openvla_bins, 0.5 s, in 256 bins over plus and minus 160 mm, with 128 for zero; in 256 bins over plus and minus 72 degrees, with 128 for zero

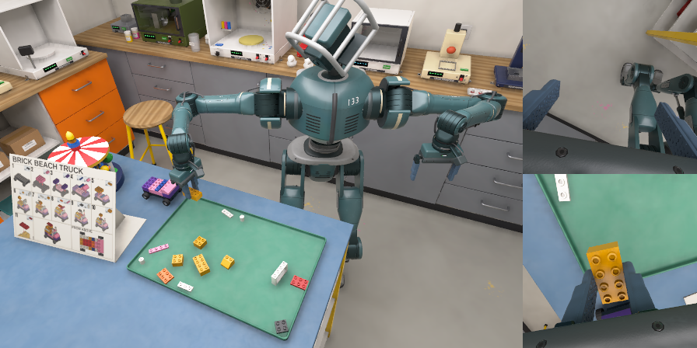R -245 63 1171, 5 76 65, -52 58 -63, 30. L 566 8 1105, 5 76 65, -100 -1 9, 110. Base. Camera 906, -5 -75 -66

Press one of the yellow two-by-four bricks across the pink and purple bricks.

43 97 159 128 122 123 45 128 128 128 128 128 128 255 128 128 128
